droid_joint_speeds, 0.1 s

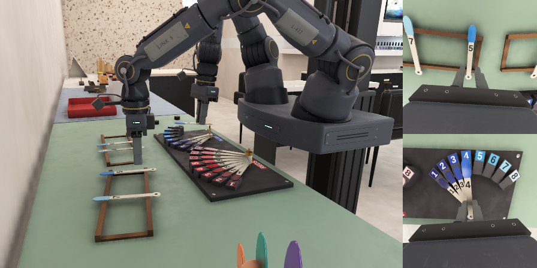R joints -28 33 -14 136 -54 16 61, 325 -129 85, 12 1 -99, 12 -99 0, 12. L joints -4 65 14 70 -40 57 28, 578 75 52, 0 0 -100, -15 -99 0, 24. Torso joints 533. Base. Camera 701 833 330, -35 -90 -27, -93 36 1

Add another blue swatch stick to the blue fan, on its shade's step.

[-0.02, 0.01, 0.00, 0.00, 0.00, 0.00, 0.02, 1.00, 0.02, 0.03, 0.01, -0.05, 0.01, 0.03, -0.05, 0.78, 0.000, 0.000, 0.000, 0.00]
